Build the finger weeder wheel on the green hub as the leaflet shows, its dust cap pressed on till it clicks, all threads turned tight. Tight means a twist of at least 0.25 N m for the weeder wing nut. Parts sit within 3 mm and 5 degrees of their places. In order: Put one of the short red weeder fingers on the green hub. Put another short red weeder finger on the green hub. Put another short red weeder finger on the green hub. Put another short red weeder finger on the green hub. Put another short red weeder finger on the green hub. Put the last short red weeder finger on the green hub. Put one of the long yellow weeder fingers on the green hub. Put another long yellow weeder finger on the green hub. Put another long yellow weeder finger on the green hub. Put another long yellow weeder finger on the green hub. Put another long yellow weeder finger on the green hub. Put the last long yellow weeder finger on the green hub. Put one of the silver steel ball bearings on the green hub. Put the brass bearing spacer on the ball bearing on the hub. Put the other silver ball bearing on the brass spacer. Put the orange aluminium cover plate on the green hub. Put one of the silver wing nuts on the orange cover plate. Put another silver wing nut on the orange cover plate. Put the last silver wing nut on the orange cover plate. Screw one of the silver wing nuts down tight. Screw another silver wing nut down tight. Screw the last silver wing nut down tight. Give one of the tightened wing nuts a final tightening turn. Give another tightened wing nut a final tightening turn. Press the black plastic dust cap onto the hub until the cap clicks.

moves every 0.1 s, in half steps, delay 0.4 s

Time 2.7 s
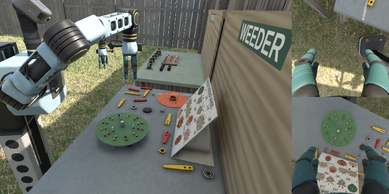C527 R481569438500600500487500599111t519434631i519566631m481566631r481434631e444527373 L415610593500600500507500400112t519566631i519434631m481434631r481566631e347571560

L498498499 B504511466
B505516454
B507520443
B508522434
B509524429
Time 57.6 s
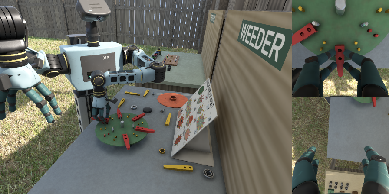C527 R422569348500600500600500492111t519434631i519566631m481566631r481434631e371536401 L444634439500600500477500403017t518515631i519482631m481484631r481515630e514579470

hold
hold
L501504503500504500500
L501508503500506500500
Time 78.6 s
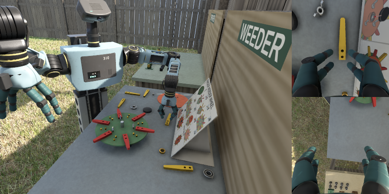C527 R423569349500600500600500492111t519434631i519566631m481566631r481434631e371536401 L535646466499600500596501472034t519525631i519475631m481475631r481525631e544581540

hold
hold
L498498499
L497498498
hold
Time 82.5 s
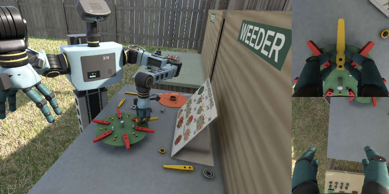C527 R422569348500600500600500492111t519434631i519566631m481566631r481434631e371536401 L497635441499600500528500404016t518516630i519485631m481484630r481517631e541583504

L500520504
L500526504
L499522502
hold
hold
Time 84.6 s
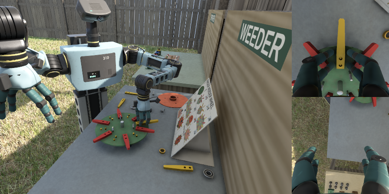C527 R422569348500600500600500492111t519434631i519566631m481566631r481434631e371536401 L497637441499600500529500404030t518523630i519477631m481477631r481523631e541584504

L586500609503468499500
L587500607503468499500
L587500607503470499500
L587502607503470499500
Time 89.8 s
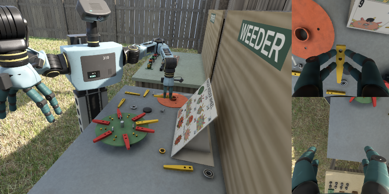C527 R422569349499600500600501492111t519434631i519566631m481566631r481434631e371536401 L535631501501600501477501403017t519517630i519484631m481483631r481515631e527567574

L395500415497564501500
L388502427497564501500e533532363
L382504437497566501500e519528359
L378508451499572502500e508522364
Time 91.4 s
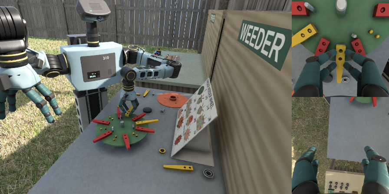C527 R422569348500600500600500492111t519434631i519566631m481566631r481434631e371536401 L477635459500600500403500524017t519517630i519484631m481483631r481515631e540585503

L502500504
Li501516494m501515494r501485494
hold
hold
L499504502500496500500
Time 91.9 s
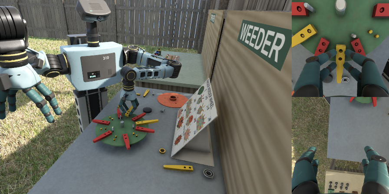C527 R422569348500600500600500492111t519434631i519566631m481566631r481434631e371536401 L478635459500600500403500524017t519517630i519484631m481483631r481515631e540585503

L499508502500494500500
L499512502500494500500
L499512502500494500500
L499516502
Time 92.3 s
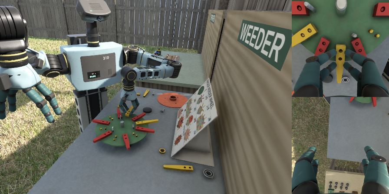C527 R422569348500600500600500492111t519434631i519566631m481566631r481434631e371536401 L478635460500600500403500524017t519517630i519484631m481483630r481515631e540585503

L499518502
L500514504
hold
L501502503
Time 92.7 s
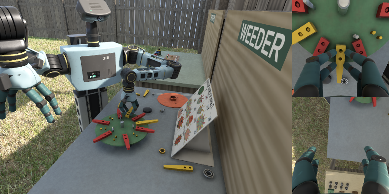C527 R422569348500600500600500492111t519434631i519566631m481566631r481434631e371536401 L478637460500600500402500520017t519517630i519484631m481483630r481515631e540586503

hold
hold
Lt500495498i500508497m500508497r500492497
Lt500499500i500499500m500499500r500499500
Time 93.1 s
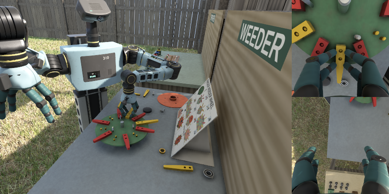C527 R422569348500600500600500492111t519434631i519566631m481566631r481434631e371536401 L478639460500600500402500519017t519517630i519484631m481483630r481515631e540587504

Lt500502500i500498500m500498500r500502500
Lt500504500i500496500m500496500r500504500
Lt500505500i500496500m500496500r500504500
hold
Lt500502500i500496500r500504500
Lm500498500
L498488503r500503500
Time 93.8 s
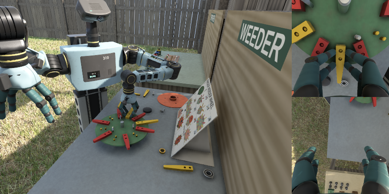C527 R422569348500600500600500492111t519434631i519566631m481566631r481434631e371536401 L478639460500600500402500519023t519520630i519481631m481480631r481518631e540587504

L499466502
L499448502t500501500
L499440502
L501450503
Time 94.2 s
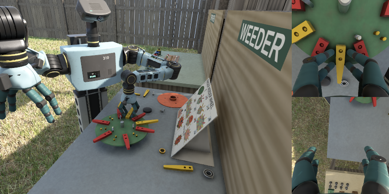C527 R422569348500600500600500492111t519434631i519566631m481566631r481434631e371536401 L478640460500600500402500519029t519523631i519477631m481478631r481521631e540587504

L501470503
L501488503
hold
hold
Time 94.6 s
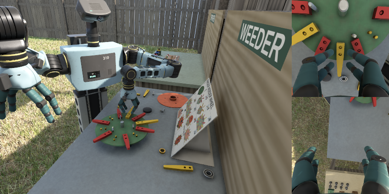C527 R422569348500600500600500492111t519434631i519566631m481566631r481434631e371536401 L478632460500600500402500519031t519523631i519477631m481477631r481523631e540584503

hold
B500496506
B499490515
B498483526
B498477536
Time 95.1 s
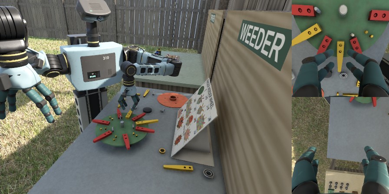C527 R422569348500600500600500492111t519434631i519566631m481566631r481434631e371536401 L478628460500600500402500519031t519524631i519477631m481477631r481523631e540582502

B499471546
B499465554
B498460562
B498456569
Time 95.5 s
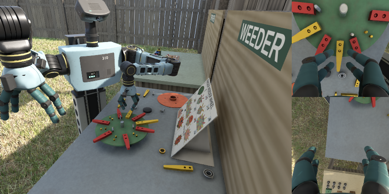C527 R426569347499600500600501496111t519434631i519566631m481566631r481434631e372536397 L477628461500600500401500515031t519524631i519477631m481477631r481523631e537582505

B498453574
B498450577
B499449579
B499448580
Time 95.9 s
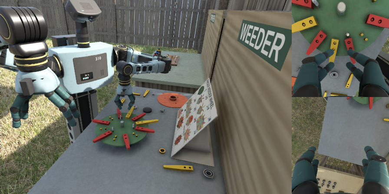C527 R439569342499600500599501512111t519434631i519566631m481566631r481434631e378536383 L471628462500600500400500500031t519524631i519477631m481477631r481523631e524582516

B499449580
B498450578
B499453574
B498456568
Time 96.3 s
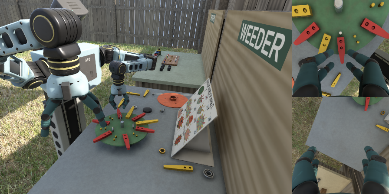C527 R458569338500600500594500534111t519434631i519566631m481566631r481434631e390536364 L463628462500600500403500477031t519524631i519477631m481477631r481523631e502582527

B498460562
B498465555
B499471546
B499477536
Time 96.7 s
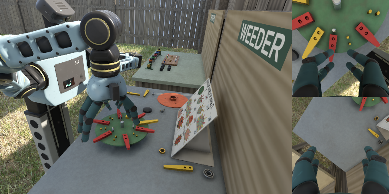C527 R479569339499600500583500555111t519434631i519566631m481566631r481434631e407536349 L455628461500600500411500455031t519524631i519477631m481477631r481523631e478582533

B499483526
B499490516
hold
hold
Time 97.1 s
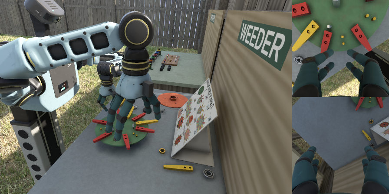C527 R494569342499600500573500568111t519434631i519566631m481566631r481434631e421536340 L449628458500600500419500441031t519524631i519477631m481477631r481523631e460582534

hold
hold
hold
hold
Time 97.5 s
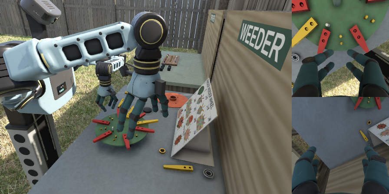C527 R499569344500600500569500572111t519434631i519566631m481566631r481434631e425536338 L448628458500600500423500437031t519524631i519477631m481477631r481523631e455582534

hold
hold
L498476503t500501500i500498500m500498500r500502500
L500456512500498500500
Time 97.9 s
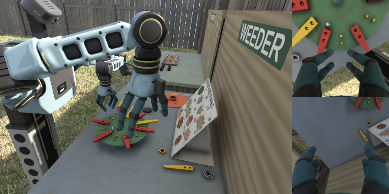C527 R499569344500600500569500572111t519434631i519566631m481566631r481434631e425536338 L448628458500600500423500437031t519524631i519477631m481477631r481523631e455582533

L514460542500492500500
L527482578500486500500
L538506603500482500500
L540520614500480500500
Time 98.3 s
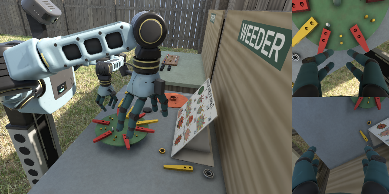C527 R498569344500600500569500572111t519434631i519566631m481566631r481434631e425536338 L448627458500600500423500437031t519524631i519476631m481476631r481523631e455582533

L538528617500480500500
L533530619501480498500
L525530621503482499500
L516528623503482499500
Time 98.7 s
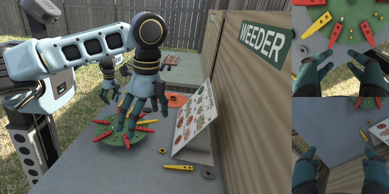C527 R498569344500600500569500572111t519434631i519566631m481566631r481434631e425536338 L452623469500600500427499431034t519525631i519475631m481475631r481525631e448579545

L509528623503480499500
L505530623501480498500
L506532621501480498500
L510532621503480499500
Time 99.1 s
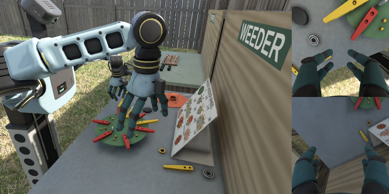C527 R498569345499600500569500572111t519434631i519566631m481566631r481434631e425536338 L459629493500600499437499422034t519525631i519475631m481475631r481525631e423577563

L516530620503478499500
L520530620502478501500
L523530620500480500500
L523530620501480498500
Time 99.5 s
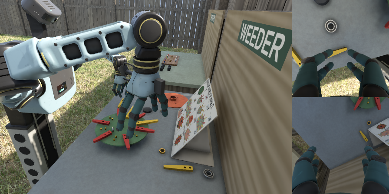C527 R498569345500600500569500572111t519434631i519566631m481566631r481434631e426536338 L460634512500600499446499416034t519525631i519475631m481475631r481525631e408573568

L524530618501480498500e487502502
L522528614503480499500
L520524597503484499500
L514518577503488499500
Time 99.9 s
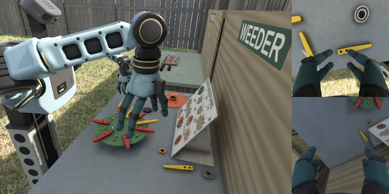C527 R499569345500600500569500572111t519434631i519566631m481566631r481434631e426536338 L465640537499600499459499409034t519525631i519475631m481475631r481525631e397568569

L509510543501492498500
L503504518
hold
hold
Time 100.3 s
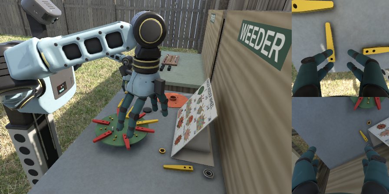C527 R498569345500600500569501572111t519434631i519566631m481566631r481434631e426536338 L468645556500600499470499405034t519525631i519475631m481475631r481525631e396569569

hold
hold
hold
L499498497
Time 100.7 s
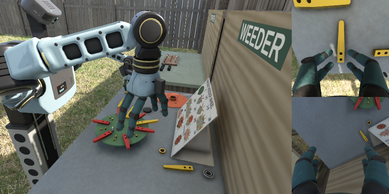C527 R498569345500600500569501572111t519434631i519566631m481566631r481434631e426536338 L469646561500600500472500404034t519525631i519475631m481475631r481525631e396569569

L499498494
hold
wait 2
L500514500
L500528500t500496500i500505500m500504500r500495500
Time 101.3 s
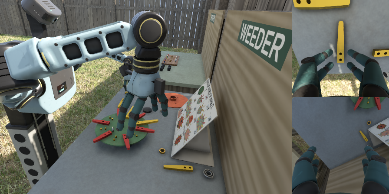C527 R498569345500600500569501572111t519434631i519566631m481566631r481434631e426536338 L470646560500600500472500404034t519525631i519475631m481475631r481525631e396569569

L501540498
L498538499i500505500r500495500
L498526499t500496500i500505500m500504500r500495500
Lt500496500i500505500m500504500r500495500
Li500505500m500504500r500495500
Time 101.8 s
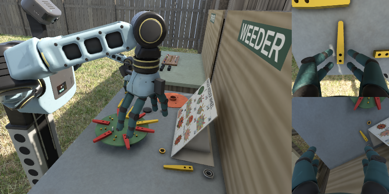C527 R498569345500600500569501572111t519434631i519566631m481566631r481434631e426536338 L470649560500600500472500404033t519524631i519475631m481475631r481525631e397569569

Lt500496500i500505500m500504500r500495500
Lt500496501i500501500m500499501r500499500
L498494499t500498499i500505498m500504499r500495498
L498474496t500495497i500512495m500511496r500489495
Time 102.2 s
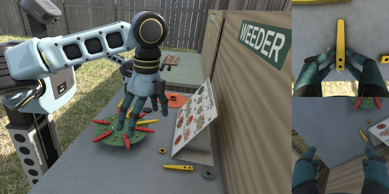C527 R499569345500600500569501572111t519434631i519566631m481566631r481434631e426536338 L470654560500600500472500404021t519519631i519481631m481480631r481518631e399570569

L497452489500494500500t500491496i500518492m500518493r500483493
L492438460500472500500i500517493r500485494
L487438426500446500500m500516494
L482450400500430500500m500515494r500485494
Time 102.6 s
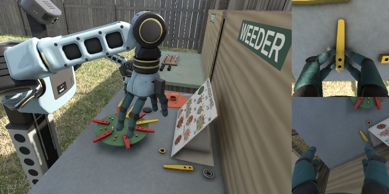C527 R499569345500600500569501572111t519434631i519566631m481566631r481434631e426536338 L470653560500600500472500404018t519516631i519483631m481481631r481516631e399570569

L479460389500422500500
L478466386499420502500
L480468384499418502500
L480470384497418501500
